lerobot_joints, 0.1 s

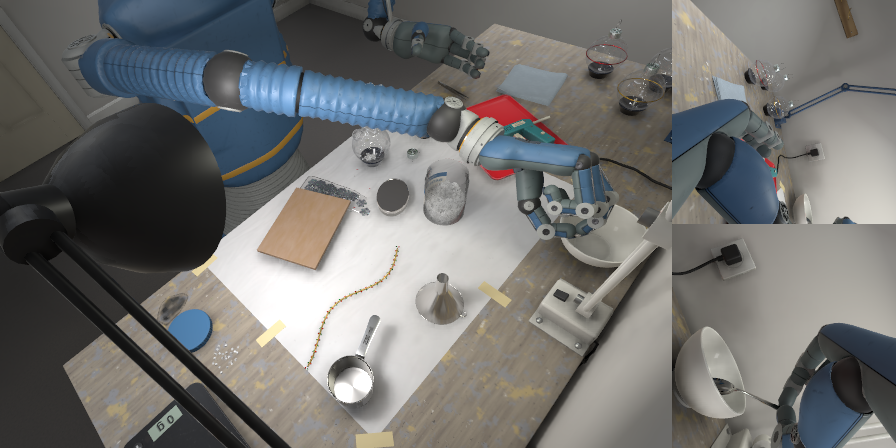R joints 99 -13 48 37 -143 -39 70, 1075 67 129, 70 -34 -63, 71 45 54, 0, tips 30 62 176, 34 84 179, 11 70 108, -19 67 96. L joints 142 54 -18 144 -46 85 75, 565 404 147, 79 -59 17, -61 -74 28, 154, tips 26 17 196, 37 -167 198, 7 -168 200, -22 -169 194. Torso joints 51. Camera 1121 -463 749, -51 35 -79, 70 70 -14
{"right_j1.pos": 99.5, "right_j2.pos": -12.6, "right_j3.pos": 48.5, "right_j4.pos": 36.9, "right_j5.pos": -142.8, "right_j6.pos": -39.1, "right_j7.pos": 69.5, "right_grip.pos": 0, "right_thumb_x.pos": 29.7, "right_thumb_y.pos": 61.7, "right_thumb_z.pos": 176.0, "right_index_x.pos": 33.9, "right_index_y.pos": 84.3, "right_index_z.pos": 179.0, "right_middle_x.pos": 11.3, "right_middle_y.pos": 70.1, "right_middle_z.pos": 107.8, "right_ring_x.pos": -18.6, "right_ring_y.pos": 66.5, "right_ring_z.pos": 95.7, "left_j1.pos": 142.2, "left_j2.pos": 53.6, "left_j3.pos": -17.7, "left_j4.pos": 144.2, "left_j5.pos": -46.0, "left_j6.pos": 84.7, "left_j7.pos": 75.5, "left_grip.pos": 100, "left_thumb_x.pos": 26.5, "left_thumb_y.pos": 17.3, "left_thumb_z.pos": 196.4, "left_index_x.pos": 37.1, "left_index_y.pos": -167.0, "left_index_z.pos": 198.5, "left_middle_x.pos": 7.0, "left_middle_y.pos": -167.7, "left_middle_z.pos": 199.6, "left_ring_x.pos": -22.1, "left_ring_y.pos": -168.6, "left_ring_z.pos": 193.7, "t1.pos": 51.1}

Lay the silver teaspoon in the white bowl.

{"right_j1.pos": 96.0, "right_j2.pos": -14.5, "right_j3.pos": 46.7, "right_j4.pos": 32.9, "right_j5.pos": -145.7, "right_j6.pos": -37.7, "right_j7.pos": 72.7, "right_grip.pos": 0, "right_thumb_x.pos": 30.6, "right_thumb_y.pos": 65.2, "right_thumb_z.pos": 174.8, "right_index_x.pos": 34.6, "right_index_y.pos": 80.3, "right_index_z.pos": 176.9, "right_middle_x.pos": 11.4, "right_middle_y.pos": 70.1, "right_middle_z.pos": 107.9, "right_ring_x.pos": -18.6, "right_ring_y.pos": 66.6, "right_ring_z.pos": 95.9, "left_j1.pos": 142.1, "left_j2.pos": 53.7, "left_j3.pos": -17.7, "left_j4.pos": 144.1, "left_j5.pos": -46.2, "left_j6.pos": 84.8, "left_j7.pos": 75.5, "left_grip.pos": 100, "left_thumb_x.pos": 26.4, "left_thumb_y.pos": 17.3, "left_thumb_z.pos": 196.4, "left_index_x.pos": 37.1, "left_index_y.pos": -167.0, "left_index_z.pos": 198.5, "left_middle_x.pos": 7.0, "left_middle_y.pos": -167.6, "left_middle_z.pos": 199.6, "left_ring_x.pos": -22.1, "left_ring_y.pos": -168.6, "left_ring_z.pos": 193.7, "t1.pos": 51.1}
